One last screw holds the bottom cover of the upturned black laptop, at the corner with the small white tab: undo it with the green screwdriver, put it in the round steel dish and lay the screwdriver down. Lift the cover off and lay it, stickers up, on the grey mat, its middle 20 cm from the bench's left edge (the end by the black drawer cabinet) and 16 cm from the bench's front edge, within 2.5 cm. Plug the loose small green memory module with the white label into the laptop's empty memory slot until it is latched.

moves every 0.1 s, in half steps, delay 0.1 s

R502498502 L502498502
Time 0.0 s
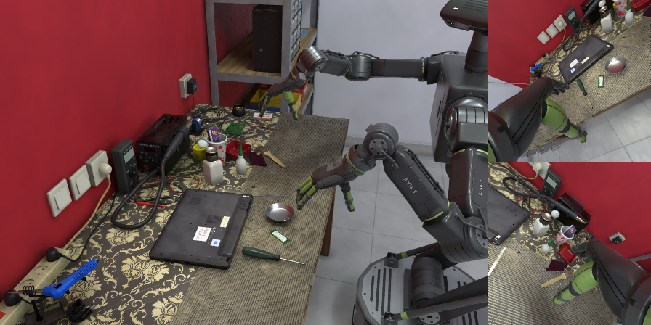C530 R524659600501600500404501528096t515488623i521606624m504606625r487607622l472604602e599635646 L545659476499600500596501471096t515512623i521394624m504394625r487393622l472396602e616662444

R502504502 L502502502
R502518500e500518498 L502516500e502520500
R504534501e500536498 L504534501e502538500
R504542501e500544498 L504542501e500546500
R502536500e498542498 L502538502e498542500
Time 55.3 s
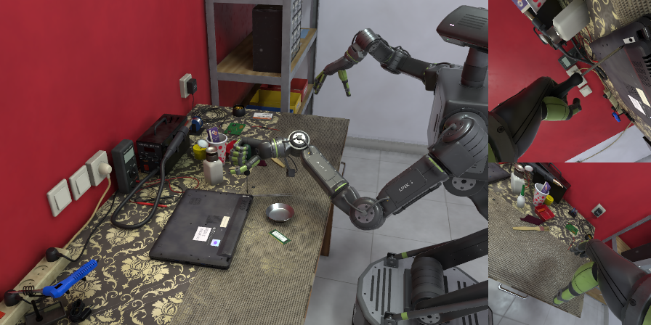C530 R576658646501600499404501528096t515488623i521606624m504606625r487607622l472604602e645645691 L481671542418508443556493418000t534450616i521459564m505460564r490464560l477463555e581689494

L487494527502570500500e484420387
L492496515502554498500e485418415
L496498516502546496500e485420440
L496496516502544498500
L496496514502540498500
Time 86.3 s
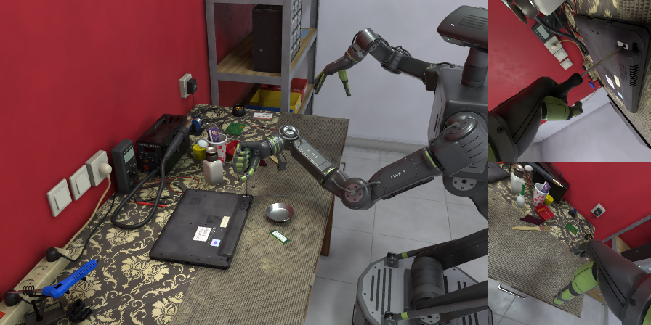C530 R576658646501600499404501528096t515488623i521606624m504606625r487607622l472604602e645645691 L494674535489509401599496489000t534456620i521458564m505460564r489463560l477463555e575681528

L529506498496444501500
L522494499496462499500i500500499m501501500r501499498l502500499e484434548
L512482498496480499500i500499498m501501499r502498497e486454518
L501474494496498501500r502497496e491484493
L494476497500516502500i500498496l501499497e498518469
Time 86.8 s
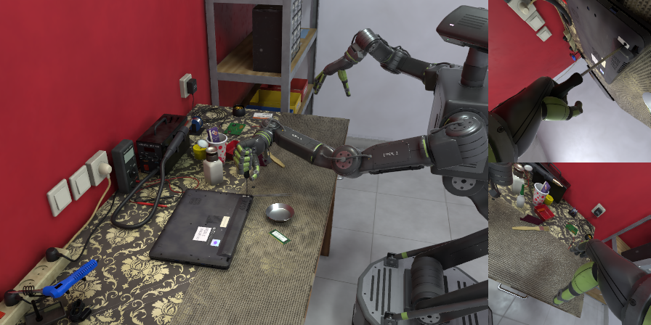C530 R576659646501600499404501528096t515488623i521606624m504606625r487607622l472604602e645645691 L498672535518507402598496518000t534456620i521458565m506460565r491463561l477463556e571668538

L486486498500538500500m500499498r501498495l501498496
L478496499500556498500i500498495m500498497r499498494
L474500499500562500500
L467500504500574500500
L460500513500594498500i500499499m499500500r499498498l501499499
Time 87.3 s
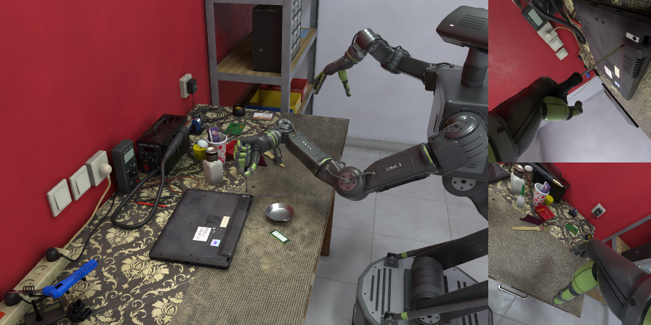C530 R576658646501600499404501528096t515488623i521606624m504606625r487607622l472604602e645645691 L489670536466507406594496465000t534456620i521458564m506460564r490463560l477463555e574683516

L461498523500606498500r499497497e525520354
L466498532500608500500m499499500l500498499e521488351
L473498537502604500500i500498497m499499499r499497496l500497497
L483498538502596498500i500498496m500499498r500498495e503434383
L489496539502586498500i500498495m500499497r500498494l501498496e488402406
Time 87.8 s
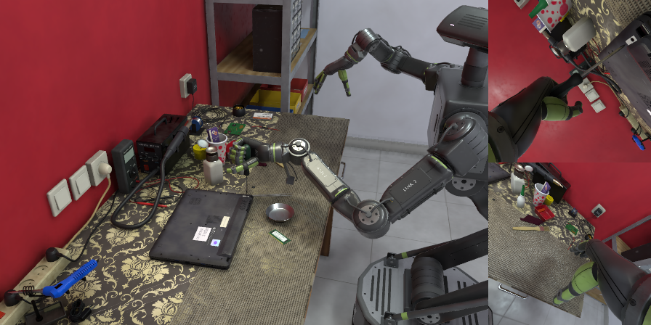C530 R576658646501600499404501528096t515488623i521606624m504606625r487607622l472604602e645645691 L479670549404507474526495403000t534456620i521458565m505460565r490463560l477462555e578678481

L494496528502568498500
L498494514502550498500
L500494512502542498500i500500499m501500500r500499498l502500499
L499492510502538498500
L497492510502538498500i500499498m502500499r501498497e474414513
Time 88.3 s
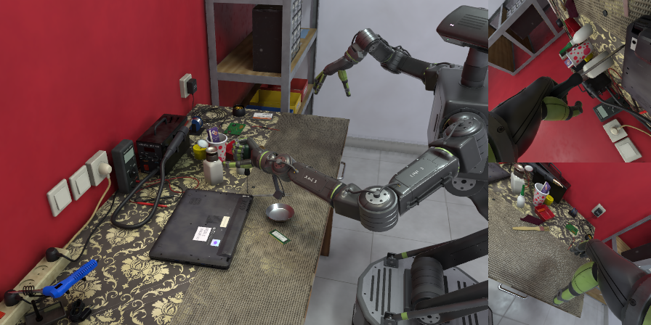C530 R576658646501600499404501528096t515488623i521606624m504606625r487607622l472604602e645645691 L479670557402507520480496402000t534456620i521459565m505460565r490463560l477463555e573652470

L500494514500542500500i500498497m501499498r501497495l502499498
L510498519500550498500i500498496m500499497l501498497
L513496522500554498500r500498494l501498496
L515496524498558500500
L514496520498548500500
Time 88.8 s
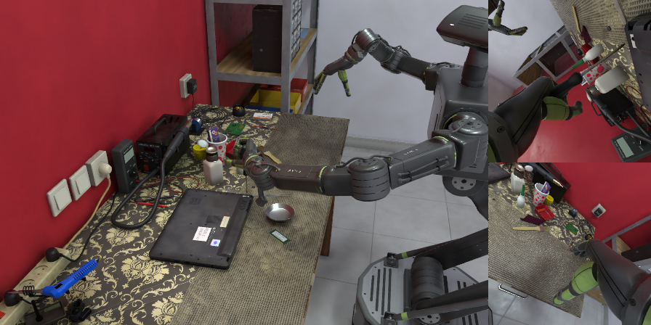C530 R576658646501600499404501528096t515488623i521606624m504606625r487607622l472604602e645644691 L481670563420507560440496420000t534456620i521458564m506460564r491463560l478463555e566642482

L509496511500524498500
hold
hold
hold
L502506500
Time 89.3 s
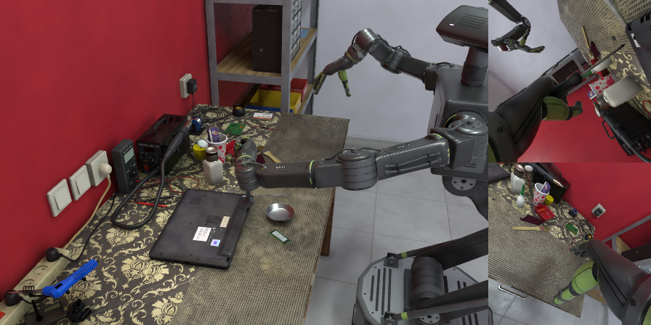C530 R576658646501600499404501528096t515488623i521606624m504606625r487607622l472604602e645644691 L483670565431508572427497431000t534456620i521458564m506460564r491463560l478463555e564643487

L502516500
L502518500
L502514500
L502508500
hold
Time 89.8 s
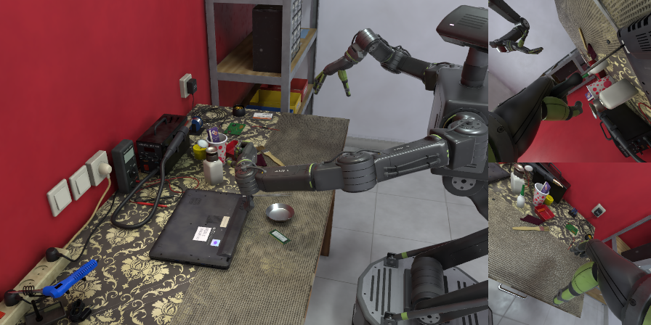C530 R576658646501600499404501528096t515488623i521606624m504606625r487607622l472604602e645644691 L483673565431508572427497431000t534456620i521458564m506460564r491463560l477463555e564645489

hold
hold
L497506494502486502500
L492508487502468502500
L489508478502448502500i500500499m499500500r499499498l501499499
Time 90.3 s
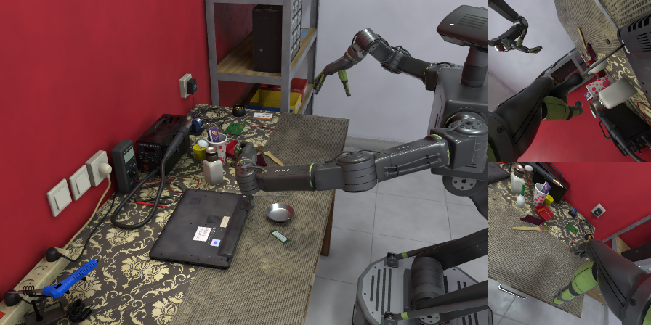C530 R576658646501600499404501528096t515488623i521606624m504606625r487607622l472604602e645644691 L482673565426508567433497426000t534456620i521458564m506460564r491463560l477463555e566645483

L487508474501438504500i500499499m499499500r499498498l500499499
L493508473499444504500i500499498r499497497
L497508477500456502500i500498497m499498499r499497496l500498497
L498510484502464502500i501498496m500498498r500498495l501498496
L500510484499464504500m500499497r500498494l502497496
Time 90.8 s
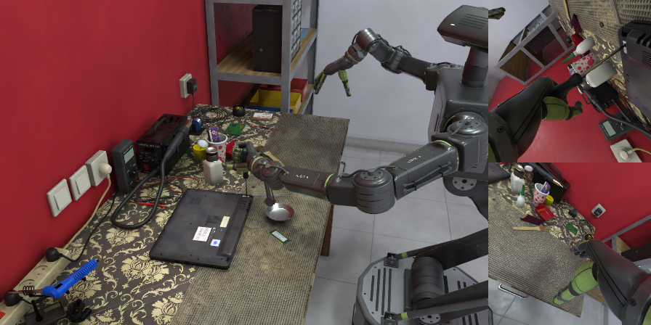C530 R576658646501600499404501528096t515488623i521606624m504606625r487607622l472604602e645644691 L478673557403508524476497403000t534456620i521458565m505459565r489463560l476463555e573654472

L503510480499462504500
L501510478500460502500
L501510476502458502500i499499498m501501499r501499498l501500500e529604538
L503510474501448504500i499499497r501498497e527600556
L508510469499436504500m502500499r501497496l501500499
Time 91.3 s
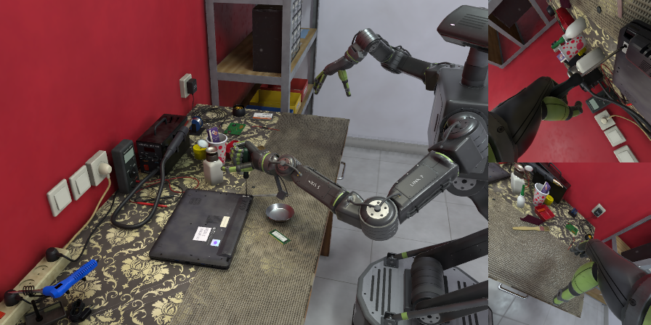C530 R576658646501600499404501528096t515488623i521606624m504606625r487607622l472604602e645645691 L478673551401508491509496400000t534456620i520458565m505460565r490463560l477463555e579678479

L514510466499428504500i500498496l501500497
L518510466499426504500i500498495m501499498r500498495l502499496
L522510471499426504500m499498497r499498494l502498496
L526510473498426502500
L529508476498426502500i501500499m498500500r500499498l501499500
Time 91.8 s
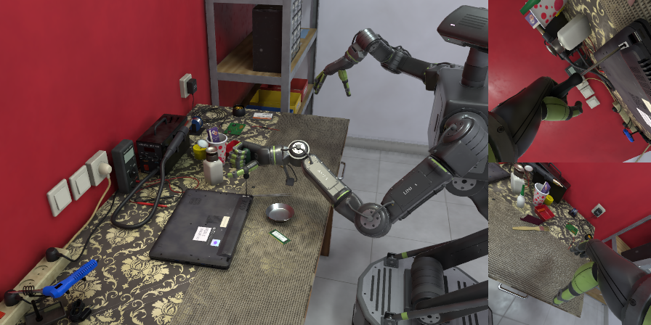C530 R576658646501600499404501528096t515488623i521606624m504606625r487607622l472604602e645645691 L482674540426508433567497426000t534456620i520458564m506460564r490463560l477463555e581692505

L531508480498426504500i501499499r500498498l500498499e482482591
L532508484496426503500r500497497e477466588
L534508488496428501500i501498497m500499498r500497496l500497498e478456592
L533508492496432501500i501498496m500498498r500498495l501497497e480446590
L533508498496438501500i500498495m501498497r500498494l502498496e479434582
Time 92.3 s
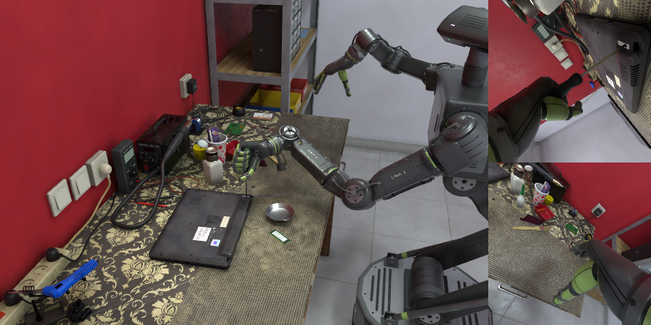C530 R576658646501600499404501528096t515488623i521606624m504606625r487607622l472604602e645645691 L492674535483509402598497483000t534456620i521458565m505460565r490463561l476462556e576682529

L528506500496444499500e479420572
L520494499496460499500e484428548
L512482498496480499500i500500499m500500499r500499498l502500499e487454523
L502474496496500499500r500498497l501500499
L497476496498516500500i499499498m500501499r500497496
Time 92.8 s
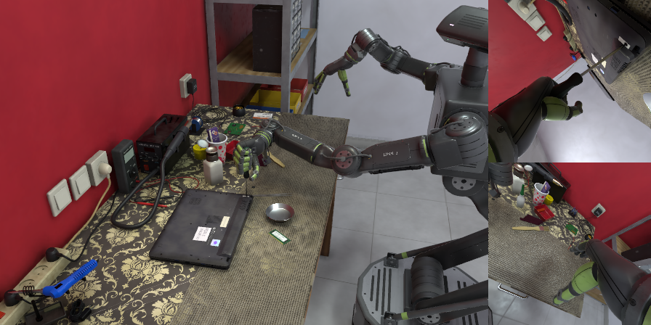C530 R576659646501600499404501528096t515488623i521606624m504606625r487607622l472604602e645645691 L498671535516507402599496516000t534456620i521459565m505460565r490463561l477463556e572668538

L486488496500536500500i499498497m500500499l501499497
L476496499500554500500i499498496m500499498r499498495l501498496
L472500498500562500500r499498494
L467500504500576500500
L460500513500594498500i501500499m500499500r500499498l501499500
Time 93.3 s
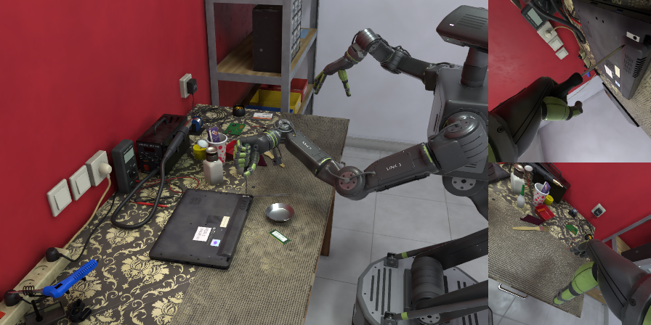C530 R576658646501600499404501528096t515488623i521606624m504606625r487607622l472604602e645645691 L491670536473507404596496473000t534456620i520458564m505460564r490463560l477463555e575683516

L461498523500606498500i502499498m500499499r501498498l501499499
L466496532502608500500i503499497r501497497l501498499
L475498537502602500500i502498496m500499498r501497496l501498497
L483496540502596498500m500499497r500498495e501432383
L487496539502588498500i499498496r499498494l501497495e485396399
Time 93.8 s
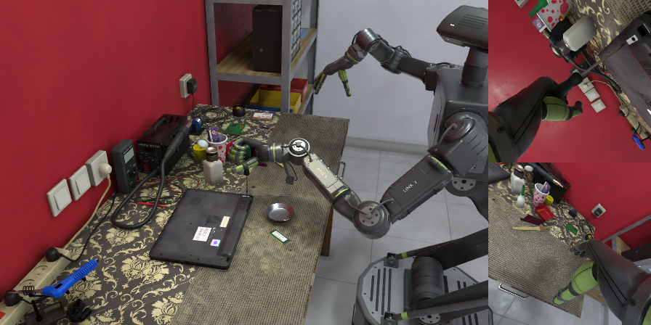C530 R576658646501600499404501528096t515488623i521606624m504606625r487607622l472604602e645645691 L479670547406506466534495406000t534456620i522458564m506460565r491463561l477463556e579679481

L493494525502568498500
L498496514502548498500
L500494512502540498500i499500499m500499500r500499498l501500499
L501494510502538498500i499499499r500498498
L499492508502536498500i499499498r500497497
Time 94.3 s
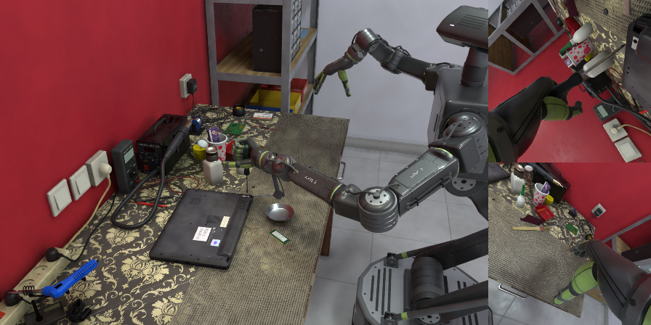C530 R576658646501600499404501528096t515488623i521606624m504606625r487607622l472604602e645645691 L479670557403506523477496403000t534456620i520459565m506460565r490463561l477463555e573653471

L498494512500538498500i499498497r500497495e477436523
L506494519500546500500i500498496m500500498l500498497
L513498522500554498500i500498495m500500497r499498493
L515496524500558498500
L513496522498552500500
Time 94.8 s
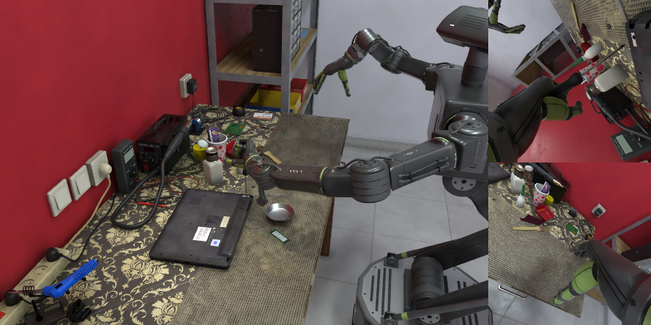C530 R576658646501600499404501528096t515488623i521606624m504606625r487607622l472604602e645645691 L481670562419507558441497419000t534456620i520458564m505460564r490463560l477463555e567643481

L510496513498530500500
Li501499499m500499500r501498498l502499499
Li502499499r501497498l503499499
Lm500498500r501496497l503499498
Li501498497m500498499r500497496l503498497
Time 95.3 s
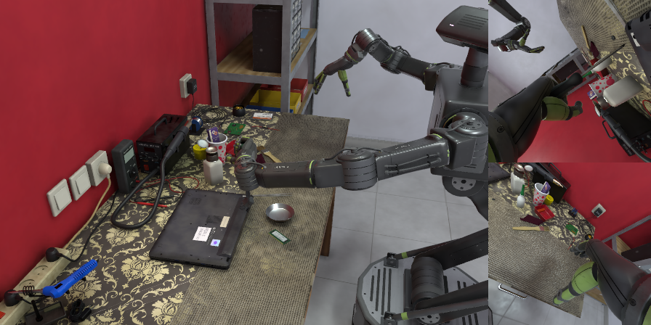C530 R576658646501600499404501528096t515488623i521606624m504606625r487607622l472604602e645645691 L483670565431507572427496432000t534456620i522458565m506460565r491462561l478463556e564643488

Li500498496m500498498r499498495l502498496
L502504500i499498495m500499497r498498494l501498495
L502514500
L502518500
L502516500i500500499m500501499r501499498l500499499
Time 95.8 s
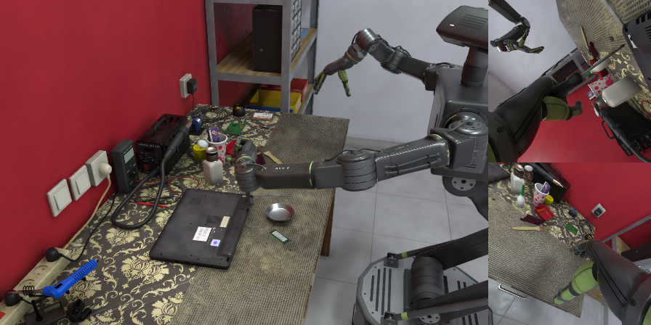C530 R576658646501600499404501528096t515488623i521606624m504606625r487607622l472604602e645645691 L483672565431507572427496431000t534456620i521458564m506459564r490463560l478463555e564645488

L502508500r501498497l499499500
Li500499498r501497496l498498499
Li500498497r501497495
Li500498496m500499498r500498494l501498497
L502504498502500502500i500498496m499499497l503498496
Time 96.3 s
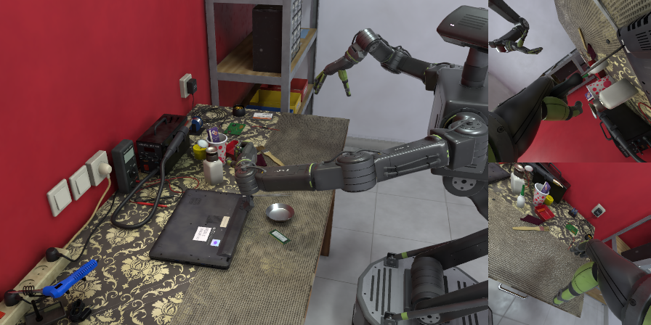C530 R576658646501600499404501528096t515488623i521606624m504606625r487607622l472604602e645645691 L483673566431508572427496431000t534456620i520458564m505460564r491463560l476462555e564646489

L499506494502490502500
L493508489502474502500i500500499m500499500r499499498l502500499
L490510481502454502500m501499500r499498498l503500499
L487510472502440502500i501499498r499497497
L491510473500442502500i501498497m501499499r499497496
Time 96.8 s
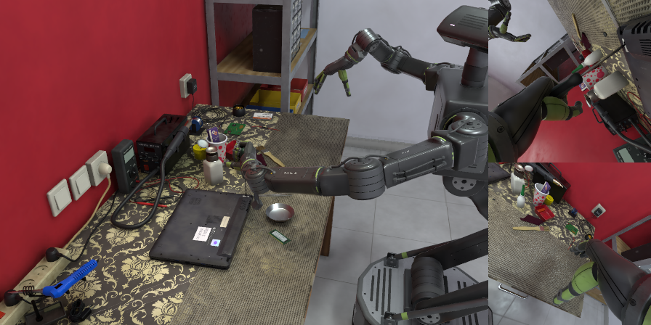C530 R576658646501600499404501528096t515488623i521606624m504606625r487607622l472604602e645645691 L479673560410507543457497410000t534456620i521459565m506460565r490463561l478463556e569646477

L497510477500454502500i500498496m501499498r500498495l502499497
L500510482499462504500m501499497r500498494l501498496
L500510484500464502500
L502510482500464502500
L503510480502462502500
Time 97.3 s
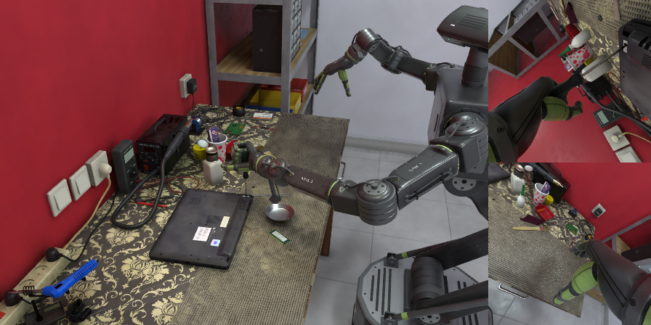C530 R576658646501600499404501528096t515488623i521606624m504606625r487607622l472604602e645645691 L478673555401508513487496401000t534456620i521458565m506460564r490463560l477463555e575661472

L503510478502460502500i500499499m498500500r500499498l501500500
L503510476499456504500i500499498m497500500r500498497e530602546
L507510473499444504500i500498497m497499499r501497497l501499500e528600568
L510510467500430502500i501498496m498499498r501497496l501498498e525596590
L514510466500426502500i501498495m500499497r501497495l502498497e519578603
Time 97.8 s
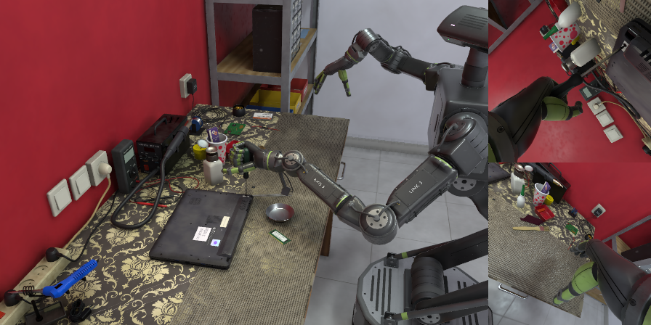C530 R576658646501600499404501528096t515488623i521606624m504606625r487607622l472604602e645645691 L479673545408508461539496408000t534456620i521458565m503460565r491463561l477463555e581685486

L520510468499426504500i501499494m503499496r500498494e513556606
L526510471499426504500e507534606
L529510476499426504500i499499499m503500500r499499497l501500499e499514603
L531510480498426502500r498498497e486490595
L532510484496426501500i499498499m501499500r498497496l501499498e480474590
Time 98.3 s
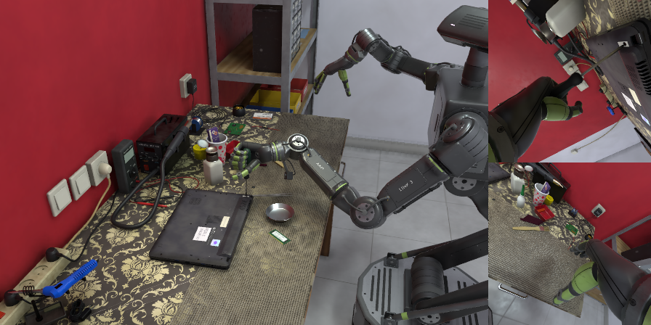C530 R576658646501600499404501528096t515488623i521606624m504606625r487607622l472604602e645645691 L486674537447508416584497446000t534456620i520458565m507460565r490463560l477463555e580691512

L534508488496428501500i499497497m499499499l502499497
L533508492496430501500i500498496m498499498r500498495l502498496
L533508494496434501500i501498495m497498497r501498494
L531508498496440501500e476424578
L524500499496452499500e477420558
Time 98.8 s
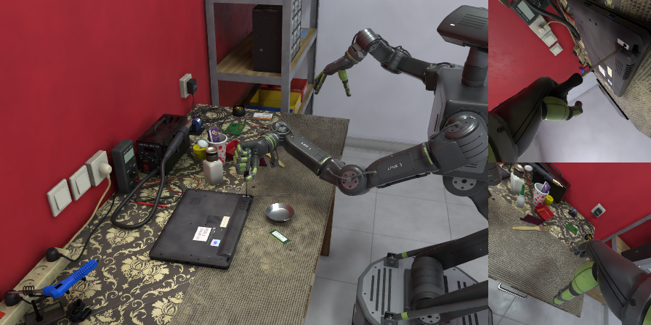C530 R576658646501600499404501528096t515488623i521606624m504606625r487607622l472604602e645645691 L496674535505508400600497505000t534456620i520458565m504459564r490463560l477463554e574676535

L516488498496470499500i501500498m502501499r500499498l501499500e482438534
L506480497m504501499r500498498
L501474496498506502500r500497497
L490482497500528500500i500498496m503500498l501499498
L480492497500548500500m500499498r500498495l501498497
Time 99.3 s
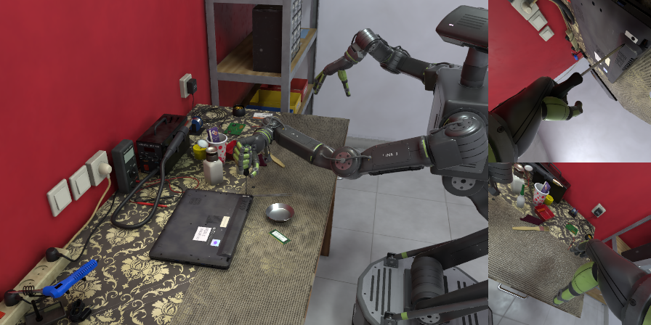C530 R576658646501600499404501528096t515488623i521606624m504606625r487607622l472604602e645645691 L497670535508507401600496508000t534456620i521459565m508460564r490463561l477463556e572672535

L474498499500560500500i499498496m498499497r500498494l501498496
L472500500500568500500
L465500510500584500500i500500499m498499500r500499498l501500499
L457498519500600498500i500499499m497499500r499498497
L462496527500608498500i501499498m497498500r499497496l502499498
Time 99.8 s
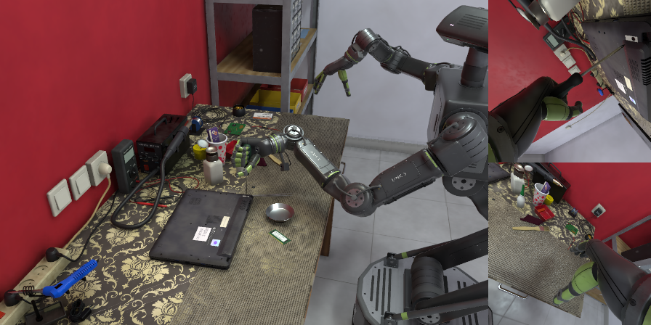C530 R576658646501600499404501528096t515488623i521606624m504606625r487607622l472604602e645645691 L484670540432507427573495432000t534456620i520458565m504460565r490463561l477463556e577687506

L469496534500606500500i501498497m498498499
L479498538502600500500i501498496m500498498r500498495l502498496
L485498538502592498500i500498495m503499497r500498494e491410384
L490496531502578498500e479386409
L496494518502558498500
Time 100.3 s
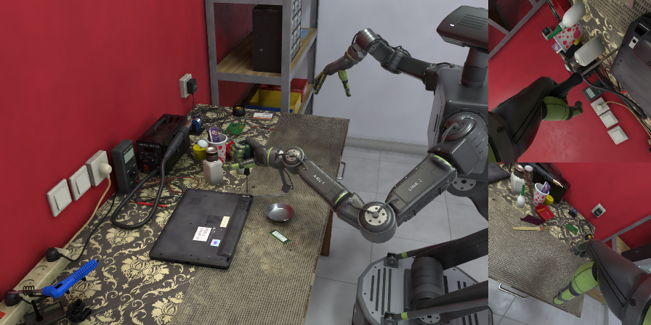C530 R576658646501600499404501528096t515488623i521606624m504606625r487607622l472604602e645645691 L478670552400506495505495400000t534456620i521458564m505459564r490463560l478463555e577671475

L500494514502544498500
L500496512502536498500i500500499m499501500r500499499l500499499
L499494508502534498500i499499499m499501499r500498498
L499494508502536498500m499501499r500497497l499498499e474418515
L500494512500540500500i499498498m500500498r500497496l500498498e476444527
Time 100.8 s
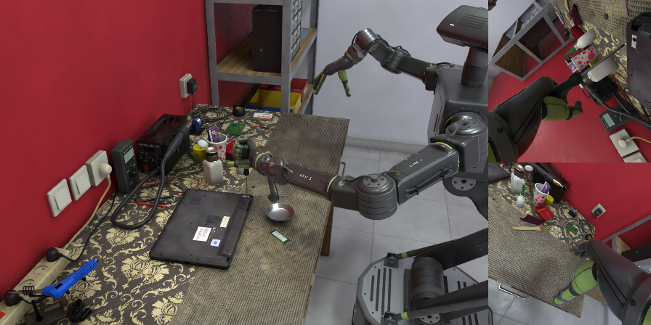C530 R576658646501600499404501528096t515488623i521606624m504606625r487607622l472604602e645644691 L479670558405506531469497405000t534456620i520458565m505460565r490463561l477463556e572647471

L509498521498548498500i500497496m500500497r500498495l500498497e473468541
L515496524498556498500i501498496m501499497r500498494l502498496e471482555
L517498524500558498500e466496576
L514496520500546500500
L509498511500522500500i500500499m500499500r499498498l502500500
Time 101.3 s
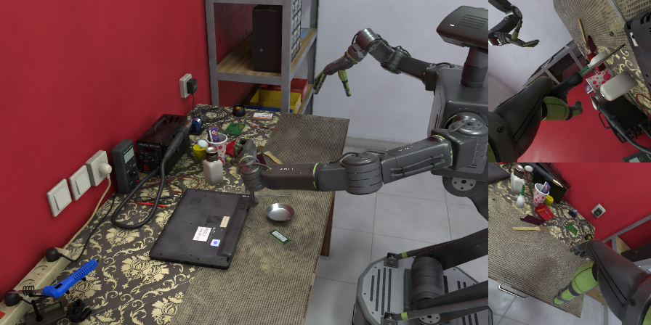C530 R576658646501600499404501528096t515488623i521606624m504606625r487607622l472604602e645644691 L482670565430507571429496430000t534456620i521458564m506460564r490463560l477463555e565643486

Li500500498r499498497
L502496500500500500500i500499497r499497496l502500499
Li500498496l501499497
Li500498495m500499498r500498495l501498496
L502504500m500499497r501498494l500498496
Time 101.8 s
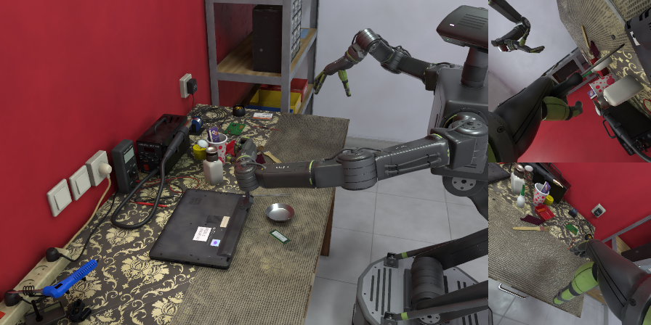C530 R576658646501600499404501528096t515488623i521606624m504606625r487607622l472604602e645644691 L483670565431507572427496432000t534456620i521458564m505460565r490463560l477463555e564643488

L504512499
L504516499
L504516499i500499500m500500499r499499498l501499500
L502510500r499498498l502499500
L502506500i500498499r499497497
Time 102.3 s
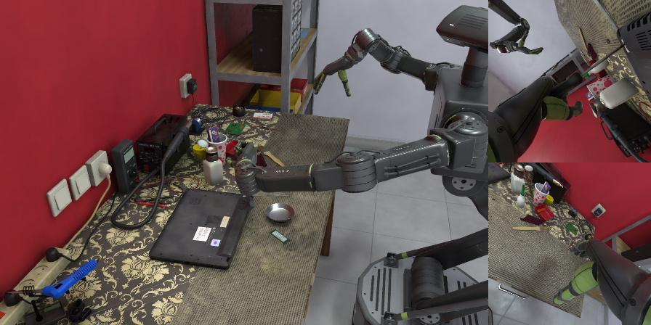C530 R576658646501600499404501528096t515488623i521606624m504606625r487607622l472604602e645644691 L483673565431507572427496431000t534456620i520458565m505460565r490463561l477463556e564646488

Li501498497r499497496l502498498
Li501498496m501499498r500498495l502498496
Li501498495r500498494l502498495
hold
hold
